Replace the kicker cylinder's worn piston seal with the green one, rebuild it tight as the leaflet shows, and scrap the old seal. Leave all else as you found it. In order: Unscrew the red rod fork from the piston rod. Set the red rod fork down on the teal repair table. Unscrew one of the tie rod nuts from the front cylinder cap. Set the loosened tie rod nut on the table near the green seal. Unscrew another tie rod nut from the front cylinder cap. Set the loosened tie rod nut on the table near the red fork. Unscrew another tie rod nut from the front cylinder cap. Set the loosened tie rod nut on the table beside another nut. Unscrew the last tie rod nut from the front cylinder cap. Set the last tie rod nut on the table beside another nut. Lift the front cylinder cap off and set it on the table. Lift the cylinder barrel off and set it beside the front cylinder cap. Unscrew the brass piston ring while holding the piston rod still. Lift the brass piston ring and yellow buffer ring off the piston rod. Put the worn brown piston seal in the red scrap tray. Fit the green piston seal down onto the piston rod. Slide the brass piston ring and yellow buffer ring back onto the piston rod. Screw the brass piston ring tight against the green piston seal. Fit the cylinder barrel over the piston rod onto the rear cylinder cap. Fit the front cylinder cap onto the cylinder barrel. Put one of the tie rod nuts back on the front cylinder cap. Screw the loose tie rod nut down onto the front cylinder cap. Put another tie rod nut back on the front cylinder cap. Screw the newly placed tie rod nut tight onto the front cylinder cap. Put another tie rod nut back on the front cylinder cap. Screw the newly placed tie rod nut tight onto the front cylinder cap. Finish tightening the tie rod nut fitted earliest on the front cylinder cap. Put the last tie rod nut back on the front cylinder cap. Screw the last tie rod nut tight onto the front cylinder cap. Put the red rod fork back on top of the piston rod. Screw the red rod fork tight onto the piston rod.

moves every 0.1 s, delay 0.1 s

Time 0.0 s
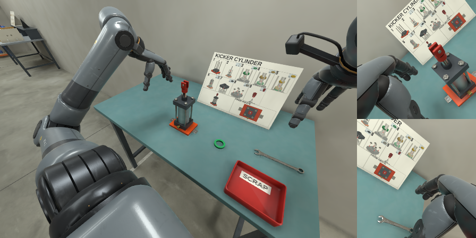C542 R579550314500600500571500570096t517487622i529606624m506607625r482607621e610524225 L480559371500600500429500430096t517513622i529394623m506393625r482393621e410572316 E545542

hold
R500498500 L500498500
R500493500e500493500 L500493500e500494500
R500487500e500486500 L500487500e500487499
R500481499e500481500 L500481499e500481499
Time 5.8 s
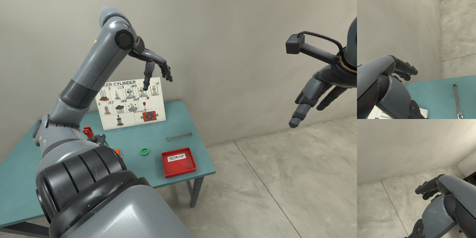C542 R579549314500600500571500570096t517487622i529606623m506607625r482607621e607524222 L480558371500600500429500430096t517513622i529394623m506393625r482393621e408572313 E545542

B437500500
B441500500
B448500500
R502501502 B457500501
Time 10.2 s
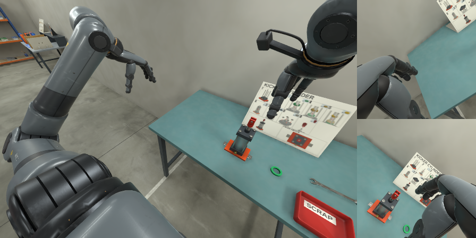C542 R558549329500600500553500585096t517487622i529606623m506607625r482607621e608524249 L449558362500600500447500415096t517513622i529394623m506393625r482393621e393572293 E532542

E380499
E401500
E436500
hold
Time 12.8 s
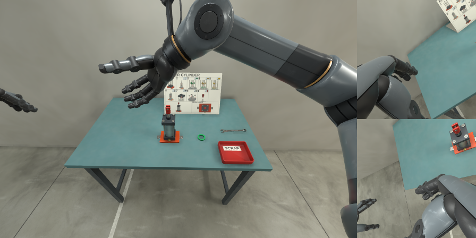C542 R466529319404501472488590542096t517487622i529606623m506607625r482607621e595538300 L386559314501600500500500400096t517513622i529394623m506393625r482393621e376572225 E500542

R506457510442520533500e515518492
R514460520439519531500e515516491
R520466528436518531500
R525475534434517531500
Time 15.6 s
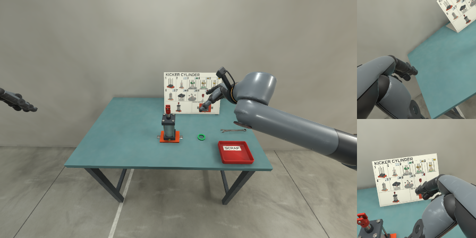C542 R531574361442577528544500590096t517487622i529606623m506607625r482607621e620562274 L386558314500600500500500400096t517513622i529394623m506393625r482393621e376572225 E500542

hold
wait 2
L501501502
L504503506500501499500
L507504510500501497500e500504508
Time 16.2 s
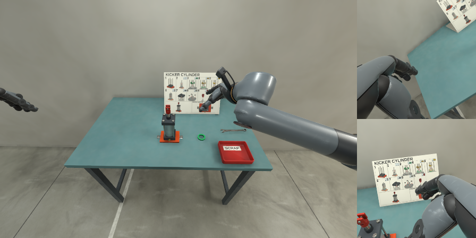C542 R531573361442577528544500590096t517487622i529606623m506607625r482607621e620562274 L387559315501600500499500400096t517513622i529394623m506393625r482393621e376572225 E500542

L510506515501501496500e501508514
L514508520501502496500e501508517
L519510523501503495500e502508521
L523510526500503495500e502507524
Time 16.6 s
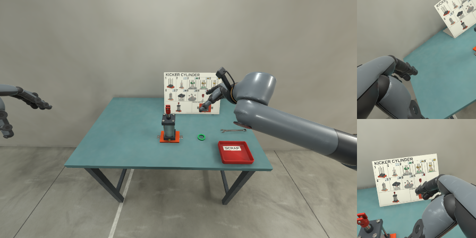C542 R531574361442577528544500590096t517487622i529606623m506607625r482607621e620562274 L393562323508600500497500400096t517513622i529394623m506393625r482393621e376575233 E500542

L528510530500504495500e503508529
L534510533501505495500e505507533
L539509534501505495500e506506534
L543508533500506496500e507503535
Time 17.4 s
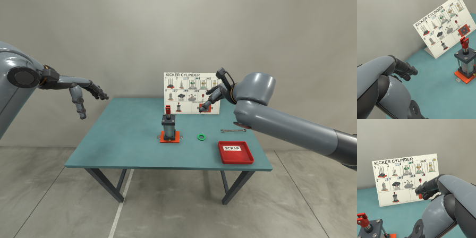C542 R531574361442577528544500590096t517487622i529606623m506607625r482607621e620562274 L428569350517598497480500402096t517513622i529394623m506393625r482393621e382576263 E500542

L553503522501506501500e513490534
L551502519502506503500e513487532
L548502516502506504500e513486529
L544502512502505504500e512485525
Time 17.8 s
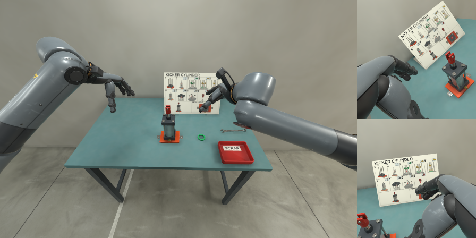C542 R531574361442577528544500590096t517487622i529606623m506607625r482607621e619562274 L450571359512599496471500404096t517513622i529394623m506393625r482393621e388570277 E500542

L539502510502504504500e511482522
L533503508502503505500e511485519
L528502507502503505500e510486516
L523502505502503504500e508488512
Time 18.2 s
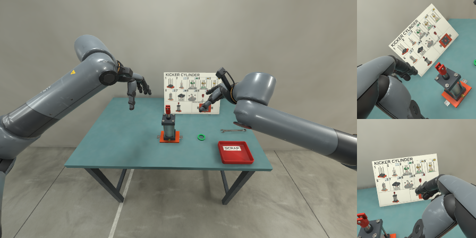C542 R531574361442577528544500590096t517487622i529606623m506607625r482607621e619562274 L464572363504600498466499406096t517513622i529394623m506393625r482393621e393563286 E500542

L517502503502502503500e505489508
L512501502502501502500e504491506
L507500501e502495503
hold
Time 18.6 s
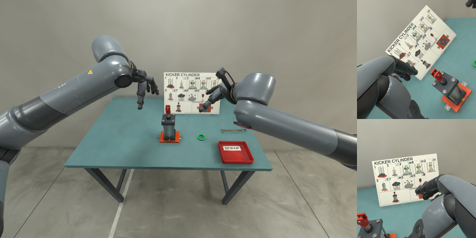C542 R531574361442577528544500590096t517487622i529606623m506607625r482607621e619562274 L470572364500600500465500406096t517513622i529394623m506393625r482393621e395559289 E500542

hold
L500500500
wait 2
Rm500491500r500498500
Rm500470495r502475501
Ri500499500m500447475r505445485
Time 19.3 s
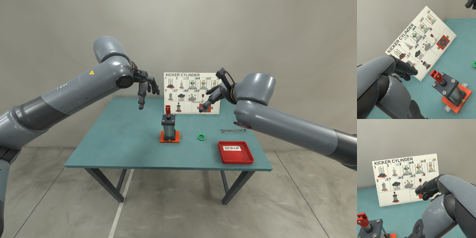C542 R531574361442577528544500590096t517487622i529606623m506595624r483600622e619562274 L470572364501600500465500406096t517513622i529394623m506393625r482393621e395559289 E500542

Rm500449455r504441460
Rm500469458r502461446
Rm500490475r501486465
Rm500498491
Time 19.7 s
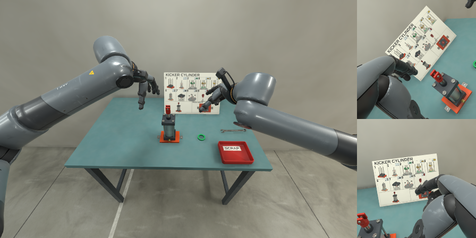C542 R531574361442577528544500590071t517487622i529605624m506544578r487540572e619562274 L470572364501600500465500406096t517513622i529394623m506393625r482393621e395559289 E500542

Rr500500495
R499501501t500503501i499492502 L501501501500500501500t500497501i500503501m500503500r500503500
R496506504500498503500t500508502i499486502 L506505506t500492502i499508501m500509500r501509500
R492511508501496506500t500511502i499485501 L513511512t500489501i499511501m500512500r501512500
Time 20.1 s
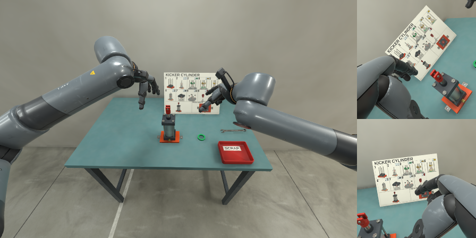C541 R530575362441576527543501591064t517490623i528598625m506544575r487540567e619563274 L471573365500600500465500406096t517510623i529398625m506397625r482397621e396559291 E500542

R487518514501494509500t500511501i499489500 L521518520t500489501i499512500m500512500r501512500
R483524518501492512500t500512500i499490500 L526522526t500489500i499511500m500512500r501512500
R478531523502489515500t500510500i499489500 L528524528t500489500i499512500m500512500r501512500
R474536526502488518500t500510500i499489500e484532507 L526522526t500489500i499512500m500512500r501512500
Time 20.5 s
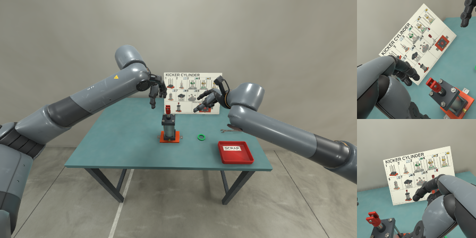C542 R522584369426564520530505595042t517505624i527582625m506544575r487540567e616573276 L481582375500600499465499406066t517495624i527413625m506412625r484413621e406563298 E500542

R473536527502488518500t500510500i500496500 L520517519t500489500i499511500m500512500r501512500
R473534526502488518500t500509500i500495500 L513511513t500490500i500505500m500505500r500505500
R476530523502490516500t500508500 L506505506502500500500t500497500i500505500m500505500r500505500
R480525519502492513500t500501500i499492499r500500499 Lt500498500m500503500
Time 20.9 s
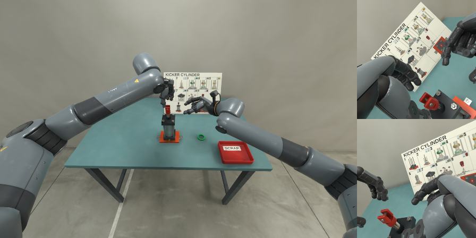C542 R510598379410543507511509599028t517516624i526575625m506544575r487540567e607583281 L487587381499600500465500406045t517484624i526423625m506422625r485423621e412565302 E500542

R486518513502495509500t501516497i498480495m500500497r500500497 Lt500501500i500501500m500501500
R492511509501497506500t500502500i500501500m500500501r500501500 Lt500490498i500505499m500503499
R496505505m500500501r500500501 Lt500498500i500501500m500501500
Lt500493499i500504499m500503499
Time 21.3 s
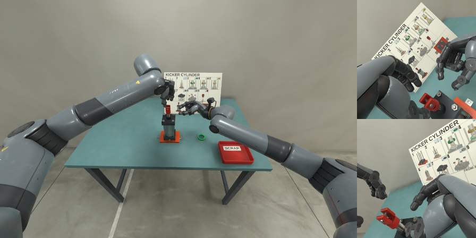C542 R506604383406534502505508600019t517521624i526570625m506544575r487541566e603583285 L488587381499600501465500406036t517479623i526427624m506426624r485425621e412565302 E500542

R500500500500500500500 Lt500502500i500498500m500499500
hold
Lt500503501m500499501
R499501500t500504500i500496500 L500502500m500499501r500502500
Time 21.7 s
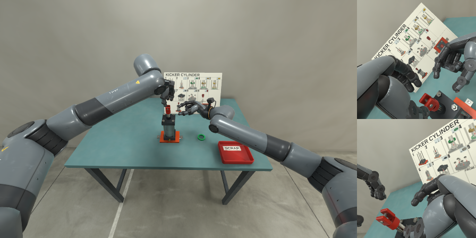C542 R505604383406534502505508600024t517519624i526574625m506544575r487540567e603583286 L488587381499600501465500406039t517481623i526426624m506425624r485425621e412565302 E500542

R494503499t500507499i500495499m500500499 L500510500t500493500i500503500m500502500
R488506499t501517497i499485497m500500497r500500498 L500518500499501499500t500498500i500502500
R482509500t500504499i500496499m500500499r500500499 L500524500t500491498i500504499m500503499
R478511501t499496501i500502501m500500501r500500501 L499526500500500500500t500502500i500500501m500501500
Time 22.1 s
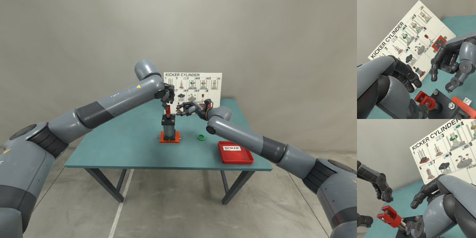C542 R501606383406534501504508600006t518531622i525563623m506544573r487540566e599587286 L488594382500600500464500407033t517477623i526428624m506427624r485427621e412568301 E500542

R477512500r500500501 L499524500
R478511499 L500518500i500499501
R482509499 L500510499
R488506500i500501500
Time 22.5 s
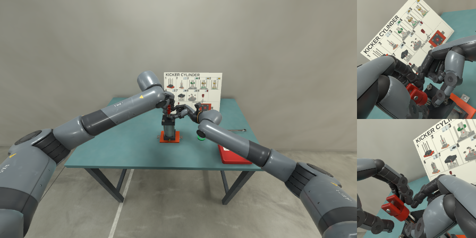C542 R492611383406534501504508600017t516523624i526569625m506544575r487540567e592594287 L488602382500600500464500407035t517479624i526428625m506427624r485427621e412572299 E500542

R494502500
hold
hold
hold
Rt501506500i500497500 Lt500496500i500505500m500503500r500504500
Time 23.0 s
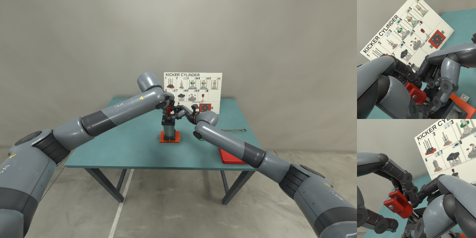C542 R490612383406534502505508600018t516522624i526570625m506544575r487540567e590595287 L487602382500600500464500407035t517479624i526428625m506427624r485427621e412572299 E500542

Rt501507500i500495500 Lt500495500i499507499m500505500r500505500
Rt500507499 Lt500495500r500505500
Rt500506500i500495500 Lt500496500i500501500m500505500r500505500
Rt500501500i500495500 Lt500496500m500505500r500505500
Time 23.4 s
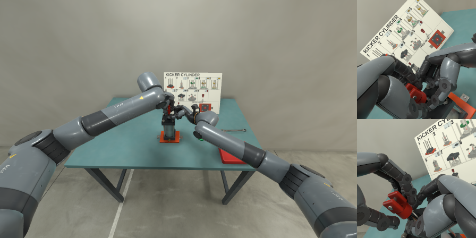C542 R490612383406534502505508600009t517529624i525565625m506544575r487540567e590595287 L487602382500600500464500407025t517474624i525432625m506432624r486433621e412572299 E500542

Ri499495500 Lt500496500m500505500r500505500
Ri499495500 Lt500496500m500499500r500505500
Ri500495500 Lt500496500r500505500
Ri500494500 Lt500494499i500506499m500504499r500503500
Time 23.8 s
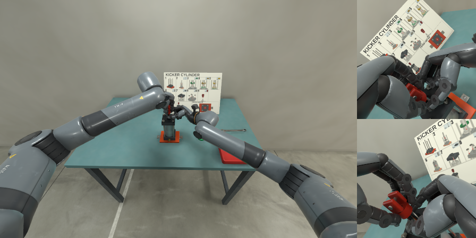C542 R490612383406534502505508600007t517529624i525559625m506544575r487540567e590595287 L487602382500600500464500407022t517470624i525431625m506433625r486439621e412572299 E500542

Rt500503499i500498499 Lt502482493i499513496m500510497
Rt501515496i499488495m500500498r500500498 L500500500t502481493i499514496
Rt502525492i498479490m500500497r500500497 Lt503477491i499514496m500509497
Rt503529489i498474487r500500497 Lt503476491
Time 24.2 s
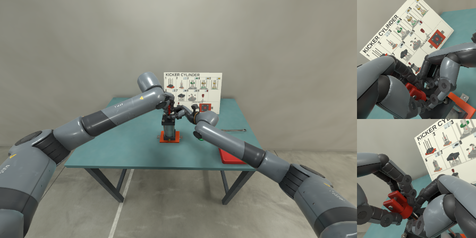C542 R490612383406534502505508600003t517531624i524557625m506544573r487540565e590595287 L488602382500600500464500407017t517468623i525435624m506435625r486440621e412572299 E500542

Rt504529488i498473485m500500497r500500497 Li499514496m500510497
Rt505531486i498470482m500500497r500500497 Lm500510496
Rt505534484i497467480m500500497r500500497
Rt505536483i497466478m500500497r500500497 Lt503475490i499514495m500511496
Rm500500497r500500497 Lt504471487i499516494m500512495
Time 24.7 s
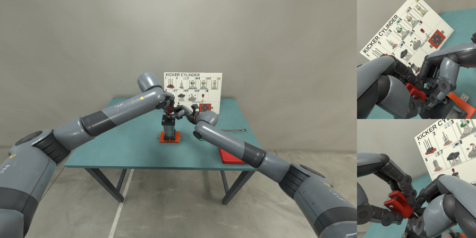C542 R490611383406534501505509600002t516532623i524557625m506544569r487540561e590595287 L488602382500600500464500407016t517468623i525436624m506435625r486440621e412572299 E500542

R501501500t506535483m500500497 Lt503476491i499513496m500510496
hold
Rm500500497r500501499 L500498500
hold
hold
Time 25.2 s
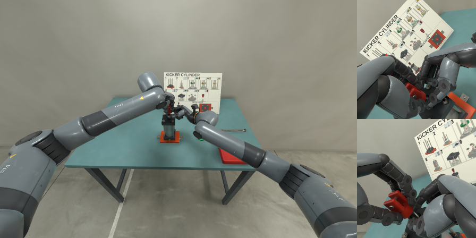C542 R490611383406534501505509600002t516533623i524557625m506544565r487541558e590595287 L488602382500600500464500407016t517467623i525435624m506435625r486440621e412572300 E500542

Rm500501499r500501499 L500501500
L500503500500499500500
L500503500500492500500t503475490i499514495m500511496e501499501
L500503500500484500500t503471487i499516494m500512495
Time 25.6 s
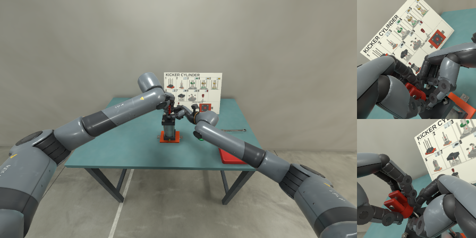C541 R490611383406534501505509600002t516533623i524557625m506545563r487542557e590595288 L488602382500600500468500405016t517467623i525436624m506435625r486440621e412572300 E500542

L500503501500477500500t505468485i499518493m500513495
L500502501499472499500t506467484i499518493m500514494
L499502501500469499500m500515494
L499502501500468500500
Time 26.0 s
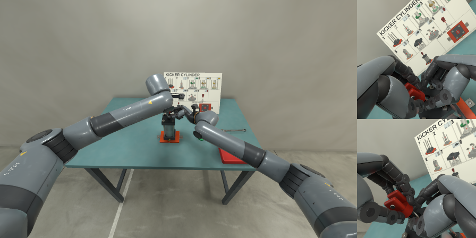C541 R490611383406534501504509600001t516534623i524558625m506545563r487542557e590595288 L488602382500600500506500400015t514467622i525436624m506434625r486440621e418573302 E500542

Rt507533484i497464477r500501499 L499502501500469500500
L499502501500471500500e523500508
R500501501 L499502501500474500500
L499502501500479500500t506470487i499517495
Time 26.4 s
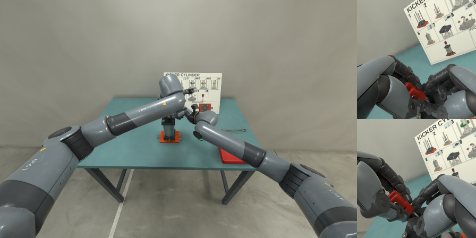C541 R490612383406534501504509600001t516533623i524557625m506545563r486543556e590595288 L488602382500600500547500412015t516466622i525436624m506434624r486440621e428574306 E500542

L499502500500488500500t506470486i499517494
Lt506468484i498519493
hold
R501501501 Lt505468485
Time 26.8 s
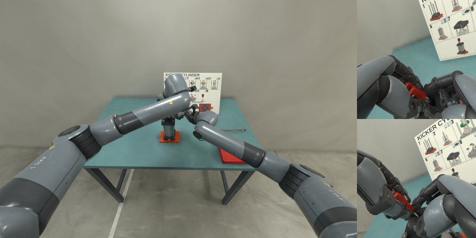C541 R490612383406534501504509600002t516533623i524557625m506545563r486543556e590595288 L488602382500600500556500417015t518466622i525436624m506434624r486440621e431574307 E500542

Rt506526490i498472485 Lt503475490i499515495m500511496
Rt502509497i499490496 Lt501491498i500505499m500504499
R502500501t500499500i500501500 L500501501t500501500i500499500m500499500r500499500
Rt500499500i500501500 Lt500501500i500499500r500498500
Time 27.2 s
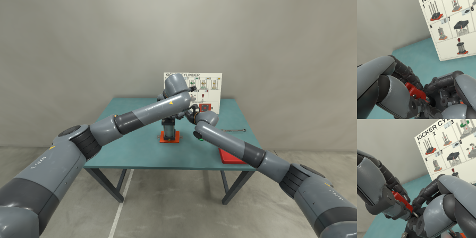C542 R490612383406534501505508600004t516532623i525559625m506545563r486543556e590595287 L488602382500600500556500417017t518468623i525434625m506434625r486440621e431574307 E500542

R502500501t499499500i500502500 L500500500t500501499i500498500m500498500r500497500
R502499500t499499500i500502500 L499499499500502500500t500501500i500498500m500498500r500497500
R504497499t500496500i501506500m500500502r500499502 L499499500500503500500t500506500i500495500m500494500r499493500
R511493499t500489500i501511500m500499505r500499505 L497499500500507500500t499511501i501492500m500492500r499489500
